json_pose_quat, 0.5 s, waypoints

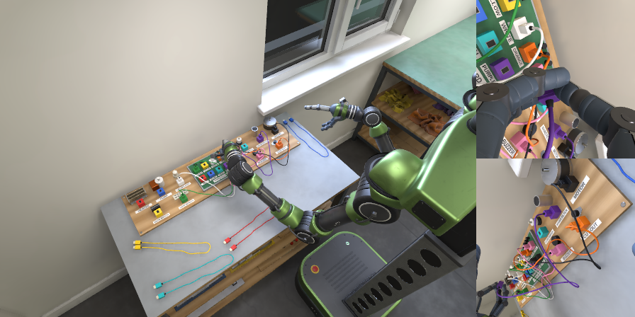R 564 -68 1026, 68 37 -63, -44 -47 -76, 126, tips 0 -75 146, 12 74 146, -12 74 146. L 673 373 989, 71 -11 -69, 62 -35 70, 0, tips 0 6 144, 12 3 142, -12 -18 147. Base. Camera -43 768 1995, 51 -33 -79, -57 -82 -2
{"right": {"position": [0.564, -0.068, 1.026], "rotation": [0.347, -0.818, 0.380, -0.257], "gripper": 0.126, "thumb": [0.000, -0.075, 0.146], "index": [0.012, 0.074, 0.146], "middle": [-0.012, 0.074, 0.146]}, "left": {"position": [0.673, 0.373, 0.989], "rotation": [0.263, 0.769, 0.504, 0.291], "gripper": 0.000, "thumb": [0.000, 0.006, 0.144], "index": [0.012, 0.003, 0.142], "middle": [-0.012, -0.018, 0.147]}, "base": [0.000, 0.000, 0.000]}

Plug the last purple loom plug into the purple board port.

{"right": {"thumb": [0.000, -0.075, 0.145]}, "left": {"position": [0.694, 0.371, 0.963], "rotation": [0.235, 0.825, 0.502, 0.108], "thumb": [0.000, -0.006, 0.138], "index": [0.012, 0.007, 0.139], "middle": [-0.012, 0.007, 0.135]}}
